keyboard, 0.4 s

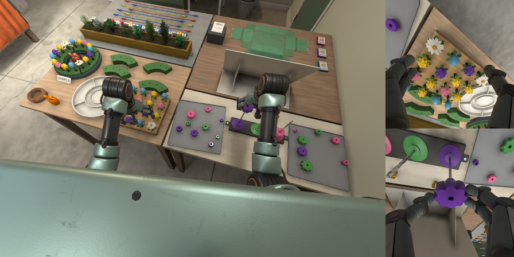R 251 615 411, 2 95 31, -100 1 3, 48, tips 0 -33 146, 12 33 147, -12 31 147. L -247 643 363, -4 99 11, -94 0 -34, 112, tips 0 65 145, 12 -64 147, -12 -64 147. Base. Camera 815, 0 90 44, 100 0 0

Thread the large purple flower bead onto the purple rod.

R> f11 x14
